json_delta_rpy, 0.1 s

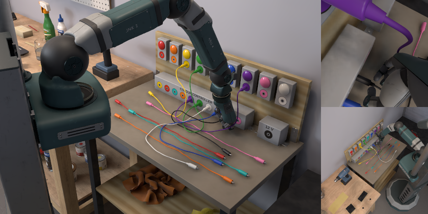R 640 151 885, 7 63 -78, 17 -77 -61, 8, tips 18 30 107, 18 64 108, 7 44 74. Base. Camera -62 -852 1656, 35 79 -51, 91 -41 -1

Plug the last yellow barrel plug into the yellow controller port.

{"arm": {"position": {"x": -5.1, "y": -6.5, "z": 11.9}, "rotation": {"roll": -0.2, "pitch": 0.1, "yaw": 0.2}, "grip": 0.09}}
